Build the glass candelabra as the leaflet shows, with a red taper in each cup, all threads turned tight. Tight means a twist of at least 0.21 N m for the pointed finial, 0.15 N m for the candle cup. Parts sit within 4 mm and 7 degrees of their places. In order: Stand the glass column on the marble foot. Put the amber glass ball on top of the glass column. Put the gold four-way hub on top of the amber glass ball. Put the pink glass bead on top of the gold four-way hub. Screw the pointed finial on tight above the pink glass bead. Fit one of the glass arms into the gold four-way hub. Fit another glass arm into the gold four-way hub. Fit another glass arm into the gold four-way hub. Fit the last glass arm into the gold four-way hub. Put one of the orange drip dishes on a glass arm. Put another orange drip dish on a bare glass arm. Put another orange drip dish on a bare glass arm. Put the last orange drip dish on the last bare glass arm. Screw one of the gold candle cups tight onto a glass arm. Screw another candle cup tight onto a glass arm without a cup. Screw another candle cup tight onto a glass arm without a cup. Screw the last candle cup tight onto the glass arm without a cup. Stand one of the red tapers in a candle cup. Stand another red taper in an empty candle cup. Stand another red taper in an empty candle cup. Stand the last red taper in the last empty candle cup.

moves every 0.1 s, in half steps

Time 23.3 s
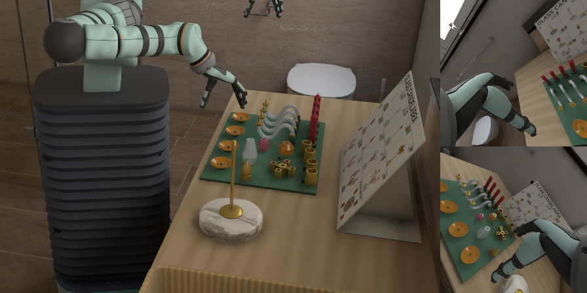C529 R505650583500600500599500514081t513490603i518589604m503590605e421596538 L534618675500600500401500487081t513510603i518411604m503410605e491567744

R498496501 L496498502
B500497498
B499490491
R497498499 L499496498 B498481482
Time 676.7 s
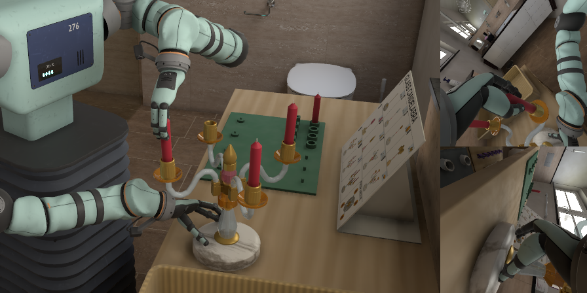C529 R499695509575558468545492589078t503495604i513587604m503584606e398651463 L475626494503600499512500599012t512474604i520452605m505448605e507611578

L500506500
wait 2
Lt502489497i499505498m500505498
Lt501496499i499502499m500502499
Lt500501500i500499500m500499500
Li500499500m500499500
Lt500502500i500498500m500498500
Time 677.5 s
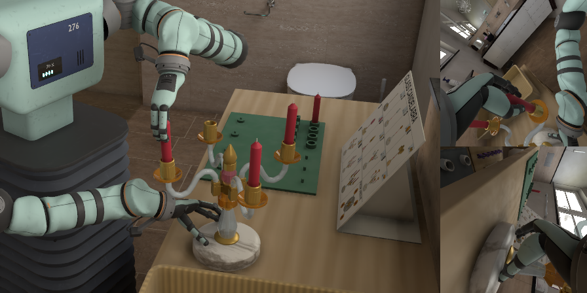C529 R499695509575558468545492589078t503495604i513587604m503584606e398651463 L475626494503600499512500599015t513476605i521450605m505446605e507612578

Lt500502500i500498500m500498500
Lt500505500i500494500m500495500
Lt500505500i500491500m500494500
Lm500497500
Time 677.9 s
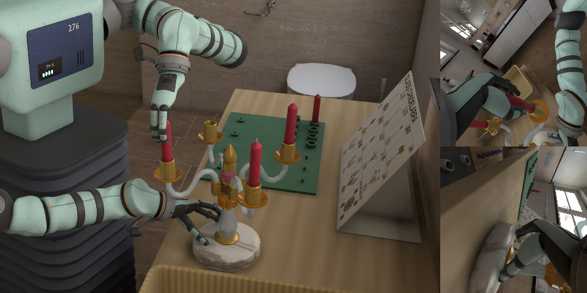C529 R499695509575558468545492589078t503495604i513587604m503584606e398651463 L475626494503600499512500599026t512480605i521443605m505441605e507612578

Lm500499500
hold
hold
hold
L500484500
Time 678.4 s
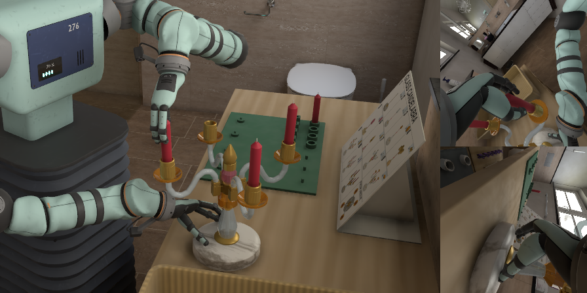C529 R499695509575558468545492589078t503495603i513587604m503584606e398651463 L475626494503600499512500599028t512481604i521440605m505440605e507612578

L500466500
L500448500i499500500
L504438503t500502500i499498500m500497500
L521442514500494500500t500503500i500497500
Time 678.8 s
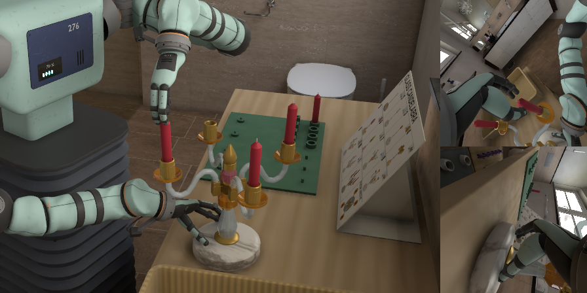C529 R499695509575558468545492589078t503495604i513587604m503584606e398651464 L476615495503600499511500599030t512482604i520439605m505439605e508604576

L541458531500488500500m500497500
L561488545501484502500e518502553
L577514555501480502500e519524567
L584526558500478500500
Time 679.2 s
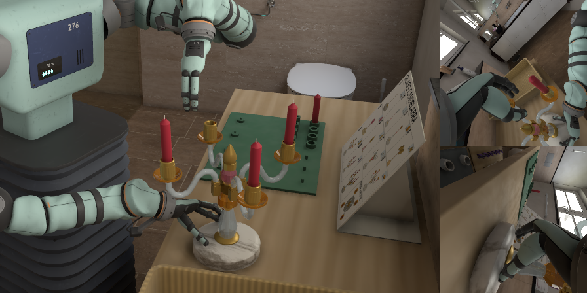C529 R499695509575558468545492589078t502495603i513587604m503584606e398651464 L490614505502600500498501600034t512484604i520437605m505437605e512603587

L582530559500478500500
R498510496 L581528557500478500500
L579526558502478499500
L579524563502478499500e498520571
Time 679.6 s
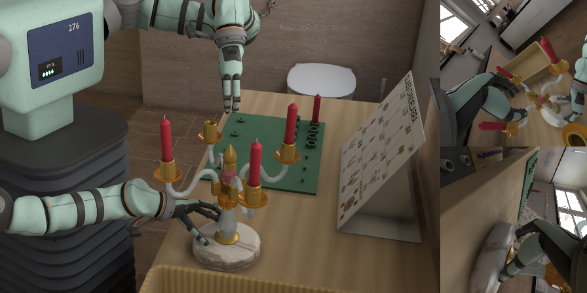C529 R499695509575558468545492589078t503495604i513587604m503584606e398651463 L509620518502600500481501598034t512484604i520437605m505437605e515607605

L577524566500478500500e494522571
L571524569500478500500e492516572
L567522574502478499500e489510571
L564520577502478499500e485506573
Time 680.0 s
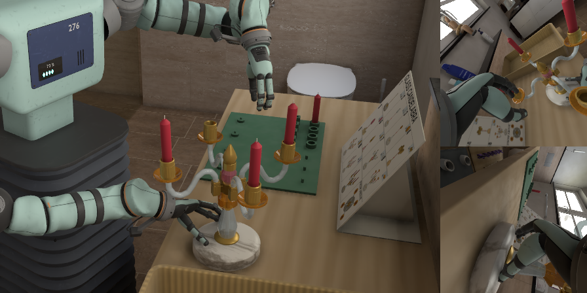C529 R499695509574558468545492589078t503495604i513587604m503584606e398651463 L524626534502600500465501594034t512484604i520437605m505437605e513611621

L562518581502478499500e481504573
L557516585501478502500e477500573
L552512588501478502500e474494572
L546510591502478499500e469492572
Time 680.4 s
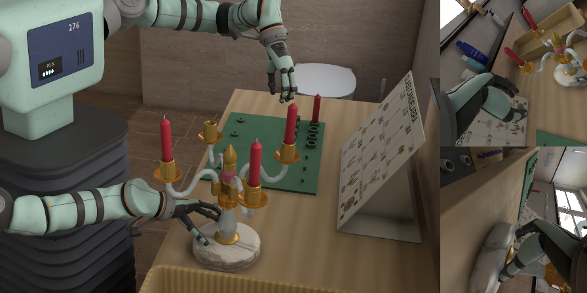C529 R499695509575558468545492589078t503495603i513587604m503584606e398651463 L537629554501600500449501586034t512484604i520437605m505437605e508611638

L543510593502478499500e467490571
L539508594502480499500e463484568
L537506594502480499500e461482565
L535506594500480500500e459480559
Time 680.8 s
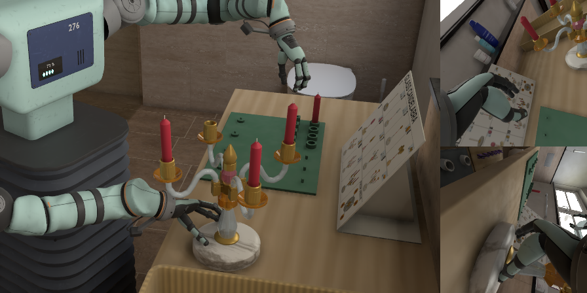C529 R499695509575558468544492589078t503495603i513587604m503584606e398651463 L546631575501600500437501577034t512484604i520437605m505437605e499608654

R498510496 L535510594501480502500e459486552
L536512596503478501500
L538516595502478499500
L537518594502478499500
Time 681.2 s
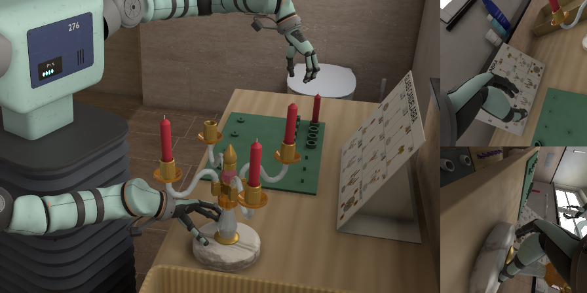C529 R499695509575558468544492589078t503495603i513587605m503584606e398651463 L554635597501600500425501566034t512484604i520437605m505437605e490605665

L537520594503478501500e467508528
L536524592501478502500
L536528592500476500500
L536532592502476499500
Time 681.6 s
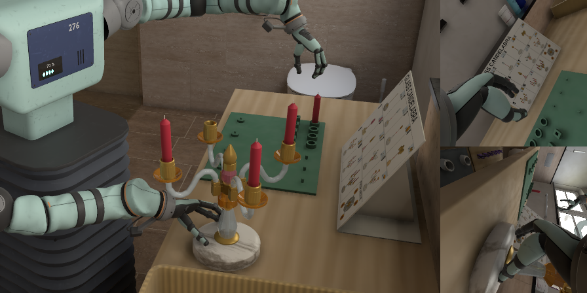C529 R499695509575558468544492589078t503495603i513587605m503584606e398651463 L563641617500600500415501552034t512484604i520437605m505437605e484607670

L535536590502476499500
L536536587502476499500
L536540587503476501500
L536540587500476500500
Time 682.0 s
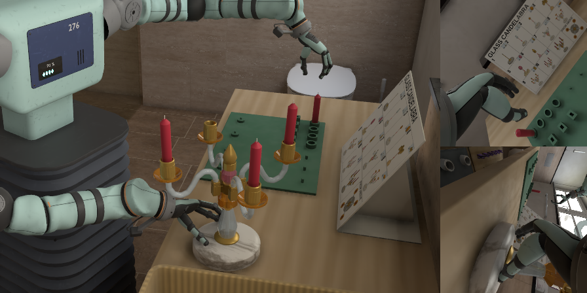C529 R499695509575558468544492589078t503495603i513587605m503584606e398651463 L571649638500600500407500536034t512484604i520437605m505437605e481611671

L535540586500476500500
L535540581502476499500
L532540576502478499500
L524542555502484499500
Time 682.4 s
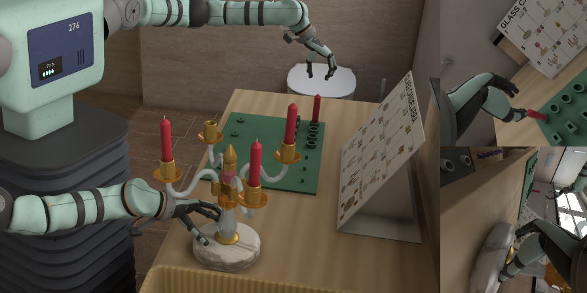C529 R499695509575558468544492589078t503495603i513587605m503584606e398651463 L578658656500600499402500521034t512484604i520437605m505437605e483616668

L516542535502490499500
L507536514502494499500
L501528502
hold
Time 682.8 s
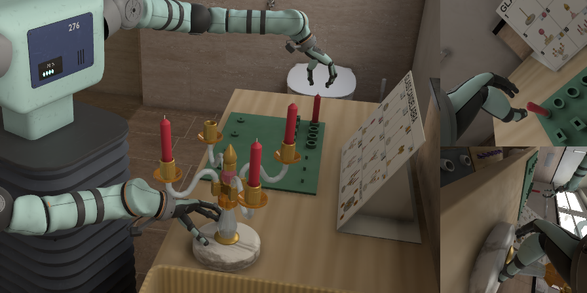C529 R499695509575558468544492589078t503495603i513587605m503584606e398651463 L580666659500600500401500517034t512484604i520437605m505437605e484620666

L498502496
hold
hold
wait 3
L498496496
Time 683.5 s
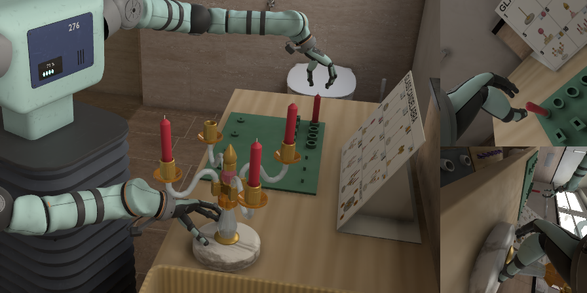C529 R499695509575558468545492589078t503495603i513587605m503584606e398651463 L580666659500600500401500517034t512484604i520437605m505437605e484620666

hold
hold
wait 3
L499510498
L499524498
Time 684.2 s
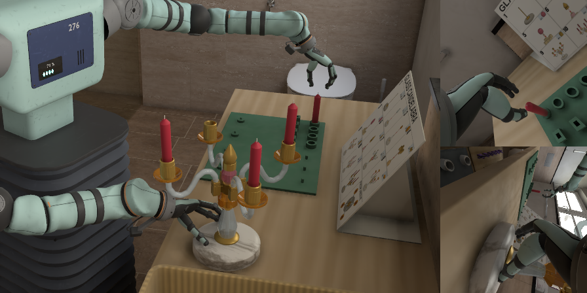C529 R499695509575558468544492589078t503495603i513587605m503584606e398651463 L580667659500600500401500517034t512484604i520437605m505437605e484621666

L499536498501500502500
L498544496
L499544498500500500500
L499542498
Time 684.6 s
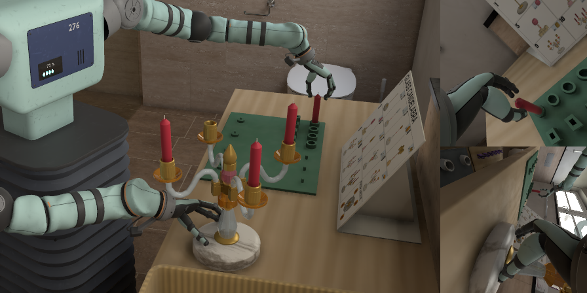C529 R499695509575558468545492589078t503495603i513587605m503584606e398651463 L580676658499600500402499517034t512484604i520437605m505437605e485625663

L499534498
L497524499
L497510499
hold
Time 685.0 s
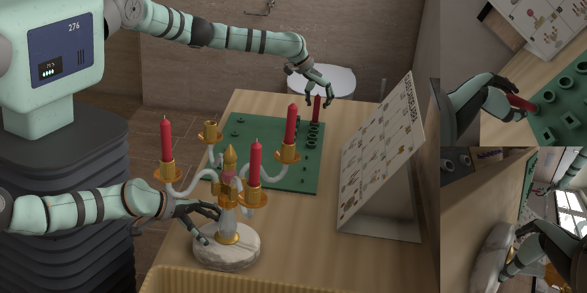C529 R499695509575558468545492589078t503495603i513587605m503584606e398651463 L579682658500600500402500517034t512484604i520437605m505437605e485628661

L499498498
Lt500494500i500505500m500505500
hold
Li500505500m500505500
Lt500495500i500505500m500505500
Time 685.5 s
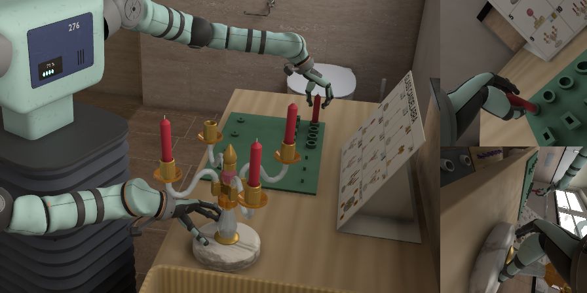C529 R499695509575558468545492589078t503495603i513587605m503584606e398651463 L580683658500600500402500517025t512479605i520442605m505442605e485628661

Lt500496500i500505500m500505500
Lt500496500i500505500m500505500
Lt500496500i500506500m500505500
Lt500499500i500506500m500501500
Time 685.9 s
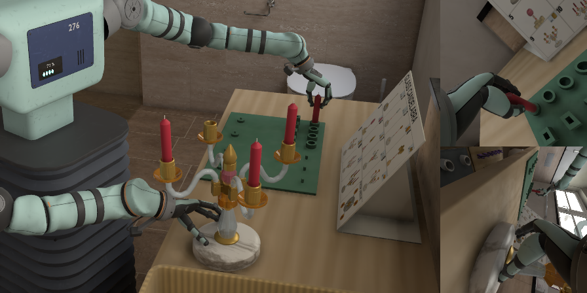C529 R499695509575558468545492589078t503495603i513587605m503584606e398651463 L580683658500600500401500517016t513475605i520448606m505447606e485628661

Lt500501500i500506500
Lt501494499i499502499m500503499
Lt501488497i499503498m500505498
Li499502499
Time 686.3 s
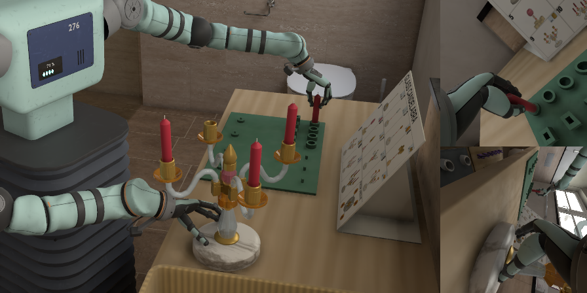C529 R499695509575558468545492589078t503495603i513587605m503584606e398651463 L580683658500600500402500517014t513475605i520450605m506448605e485628661

Lt501489496i499504498
Lt501489497m499506498
Lt501489497i499505498
hold
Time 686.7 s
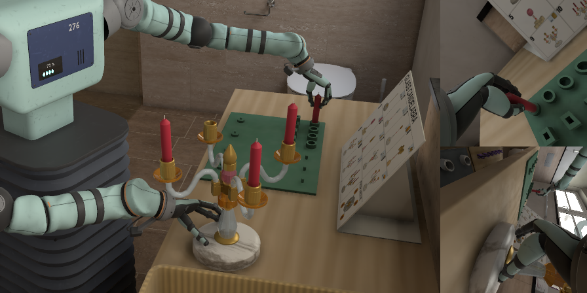C529 R499695509575558468545492589078t503495603i513587605m503584606e398651463 L580683658500600500402500517013t513474604i520449605m505448605e485628661

hold
L499490498t501488496i499506498
L499484498
L499482498m500507497
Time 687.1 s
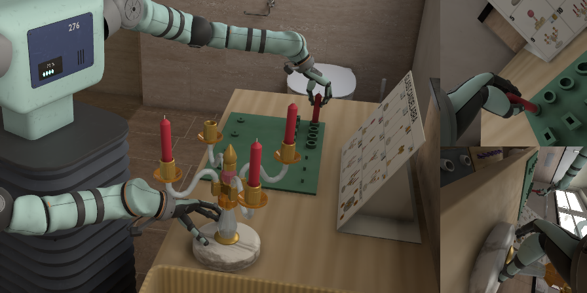C529 R499695509575558468545492589078t503495603i513587605m503584606e398651463 L580681658500600500402500517012t513473604i521449605m505448605e485628661

L499482498i498506498
L499480498t501488496
L499478498t501487496
L497470499
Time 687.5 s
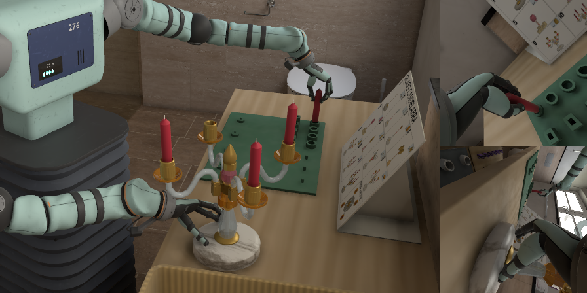C529 R499695509575558468545492589078t503495603i513587605m503584606e398651463 L580678658500600500402500517012t513474604i520449605m505448605e485626662

L495460496
L486450478499506498500t500486496i499507498
L476444458499512498500m500508497
L465442441499516498500e473482527
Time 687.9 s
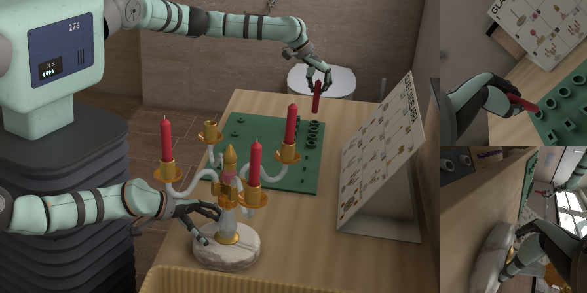C529 R499695509575558468545492589078t503495603i513587605m503584606e398651463 L577668654501600500402501521012t512474604i520450605m505448605e482621667

L457440430498520496500
L455438424498522496500
L454440423498522496500
R498512496 L455442420496522497500
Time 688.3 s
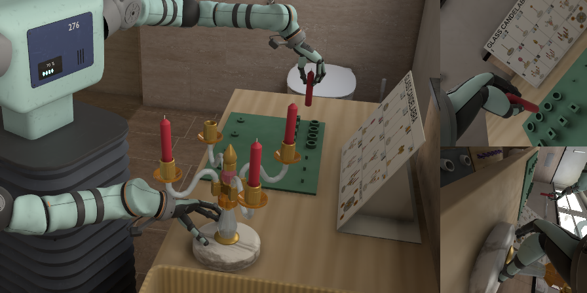C529 R499695509575558468544492589078t503495603i513587605m503584606e398651463 L568655638504600499407504536012t512474604i520450605m505448605e476616673

L456442419496524497500
L457446416498524496500
L459452411496524497500
L460456408496524497500
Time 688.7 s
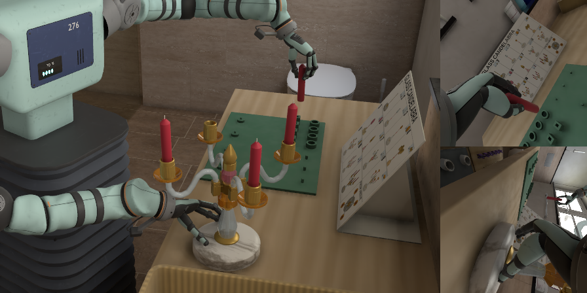C529 R499695509575558468544492589078t503495603i513587605m503584606e398651464 L558644620507600497415508552012t512474604i520450605m505448605e476611675

L461462406496524497500e520488490
L464468404496524497500t502485495m500508496e526492485
L467472400496526497500e534490478
L466476398496526497500e536492475
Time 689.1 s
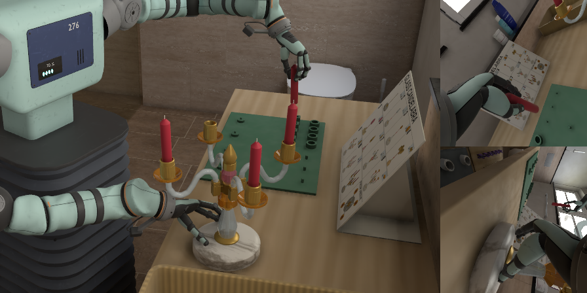C529 R499695509575558468544492589078t503495603i513587605m503584606e398651464 L550637599509599494426511566012t512474604i520450605m505448605e482608671

L462478400496524497500e537496472
L457474403494524496500e535502471
L453472407494524496500e536504466
L445470411496524497500
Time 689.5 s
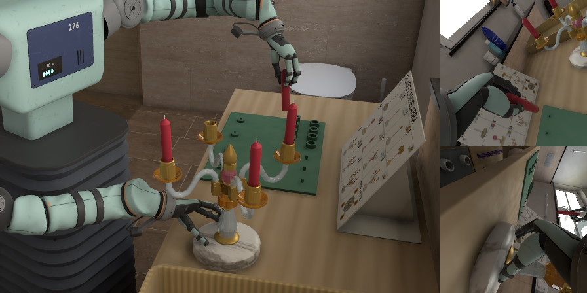C529 R499695509575558468545492589078t503494603i513587604m503584606e398651464 L541632579510599490439514578012t512474604i520450605m505448605e490607665

R498510496 L438468417496524497500
L431466423495524498500
L425464428495522498500
L422460435495522498500e530502462
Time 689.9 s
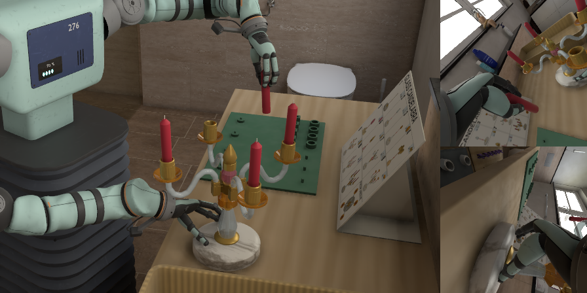C529 R499695509575558468545492589078t503494603i513587605m503584606e398651463 L526626562510599486453517587012t512474604i520450605m505448605e497605658

L419460438495522498500
L417460439495520498500
L418460441496520500500
L421462442496520500500
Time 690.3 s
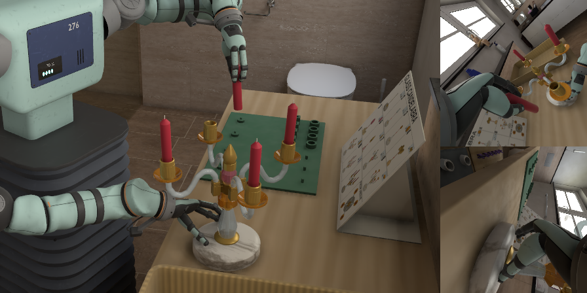C529 R499695509575558468545492589078t503495603i513587605m503584606e398651464 L509618549509598482467520592012t512474604i520450605m505448605e504604648

L427466445496518500500
L442482458497514499500e526504442
L458500470497512499500
L476514483
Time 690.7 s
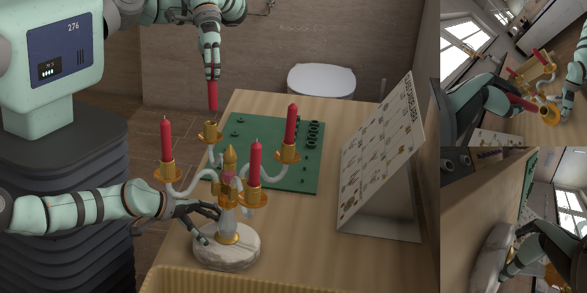C529 R499695509575558468545492589078t503495603i513587604m503584606e398651464 L496615540508597479477522595012t512474604i520450605m505448605e510604636

L491520496
L498514501
Lt503486495
hold
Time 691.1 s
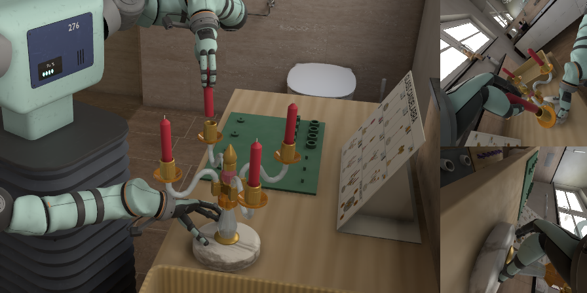C529 R499695509575558468545492589078t503495603i513587605m503584606e398651464 L495618539508597478478523595012t512474604i520450605m505448605e509607636

hold
hold
hold
L502500499
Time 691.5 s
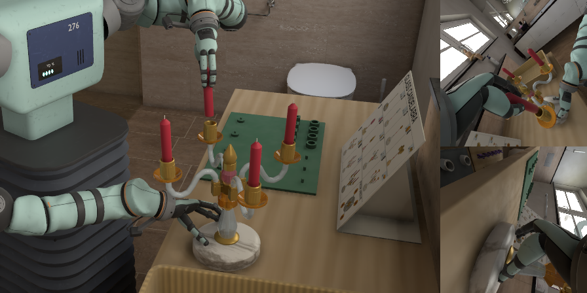C529 R499695509575558468545492589078t503495603i513587605m503584606e398651464 L495618539508597478478523595012t513474604i520450605m505448605e509607636

hold
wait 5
L499500498
L501504497
L501508497
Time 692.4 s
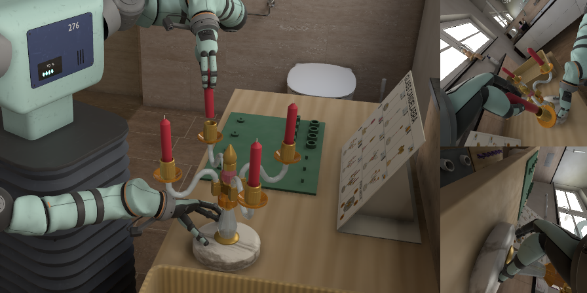C529 R499695509575558468545492589078t503495603i513587604m503584606e398651463 L495619539508597478478523595012t513474604i520450605m505448605e509608636

L500508496
L498508496
L499508498497500499500
L500506500
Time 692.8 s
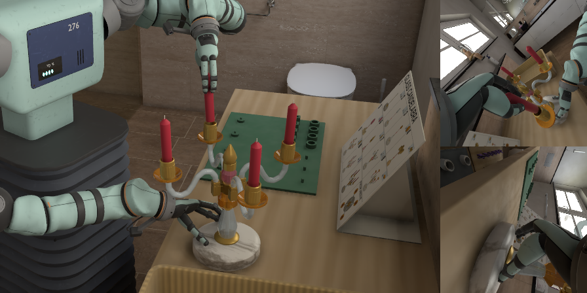C529 R499695509575558468545492589078t503495603i513587604m503584606e398651464 L495621539508597478478523595012t513474604i520450605m505448605e509610636

L500502500500500500500
hold
L498500501
L496500505
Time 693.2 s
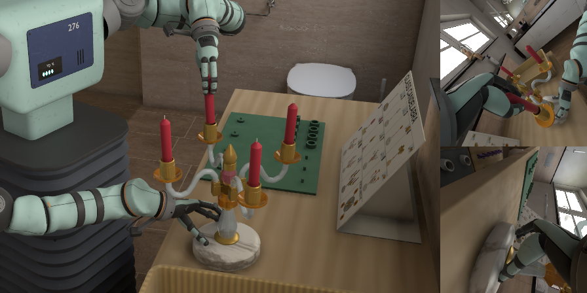C529 R499695509575558468545492589078t503495603i513587604m503584606e398651463 L495622539508597478478524595012t513474604i520450605m505448605e508610637

L497498504503500501500t501486496
L498498501505500502500
L502500495508500503500
L502500490511500503500
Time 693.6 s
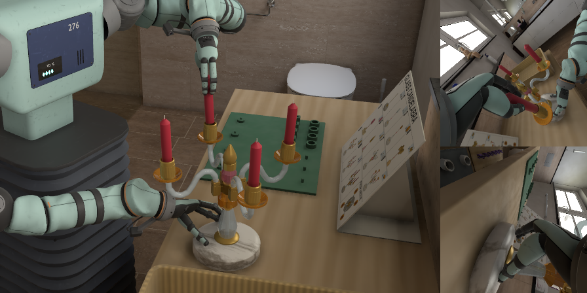C529 R499695509575558468545492589078t503495603i513587604m503584606e398651464 L495622539507598481478520596012t513474604i520450605m505448605e509609636

L503502487513500504500
L503502487513500504500
L503502489511500503500
L502502490511500503500
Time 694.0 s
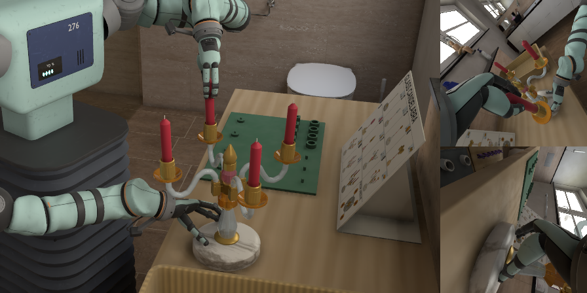C529 R499695509575558468545492589078t503495603i513587604m503584606e398651464 L496623537504599491478510597012t513474604i520450605m505448605e512606630

L502504490508500503500
L502506495
L500506500
L498506501
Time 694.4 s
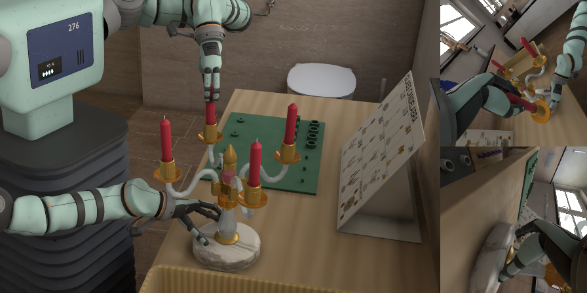C529 R499695509575558468545492589078t503495603i513587604m503584606e398651464 L496625536503600494477506597012t513474604i520450605m505448605e512606628

L499506498
L499506498
L499504498
hold
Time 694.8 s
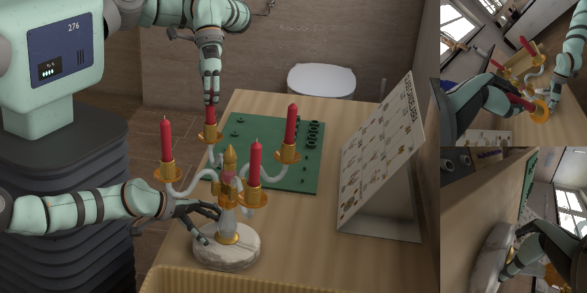C529 R499695509575558468545492589078t503495603i513587604m503584606e398651464 L496626536503600494478506597012t513474604i520450605m505448605e512607628

hold
Lt500488497i499505499m500506498
Lt500495499i499502499m500502499
Lt500501500i500499500m500499500
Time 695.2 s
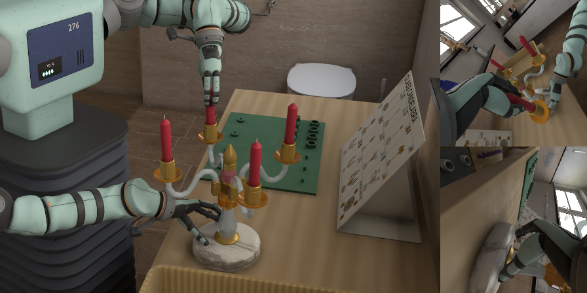C529 R499695509575558468545492589078t503495603i513587604m503584606e398651464 L496626536503600494477506597014t512475605i520449605m505447605e512607628

hold
Lt500502500i500498500m500499500
Lt500502500i500498500m500498500
Lt500505500i500493500m500495500
Lt500506500i500493500m500494500
Lt500504500m500496500
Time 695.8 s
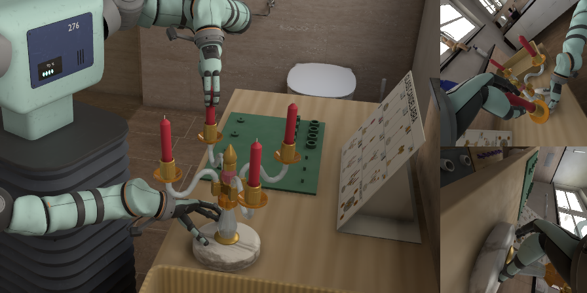C529 R499695509575558468545492589078t503495603i513587604m503584606e398651464 L496626536503600494477506597025t512480605i521443605m505442605e512607628

hold
hold
hold
hold
hold
